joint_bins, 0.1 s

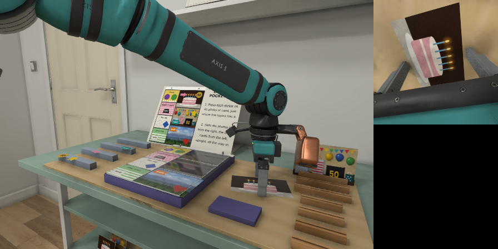R joints 44 16 96 0 67 45, 594 -510 21, 0 0 -100, 100 2 0, 110. Camera -8 -464 288, 95 26 -19, 26 -97 0

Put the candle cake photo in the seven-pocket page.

128 128 128 128 128 128 255
